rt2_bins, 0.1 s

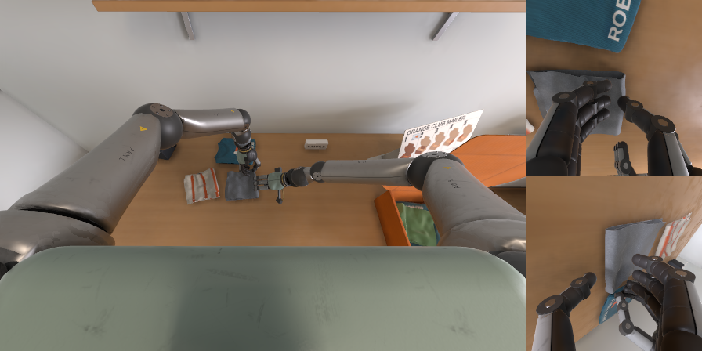R 498 8 872, 22 65 -73, -27 76 60, 49, tips 0 -34 145, 23 32 147, 0 33 147, -23 33 147. L 579 62 873, -11 -11 -99, 9 -99 10, 9, tips 0 14 145, 23 -13 146, 0 -12 147, -23 -13 147. Base. Head 0 60. Camera 123 0 1620, 49 0 -87, 0 -100 0

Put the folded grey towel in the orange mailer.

0 128 128 128 128 128 128 155 128 128 128 128 128 128 128 128 128 128 128 128 128 128 127 131 128 128 229 128 126 128 128 130 128 128 130 128 128 130 128 128 128 128 128 128
